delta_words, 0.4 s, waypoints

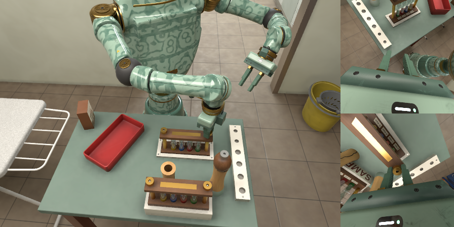R 116 671 505, 0 100 0, 53 0 85, 23. L 283 635 703, -50 77 -41, -63 0 77, 33. Base. Camera 808, -2 75 66, 100 3 0

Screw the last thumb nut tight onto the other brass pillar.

R right 1 down 1 cw 3 close 3 L right 0 B500500500
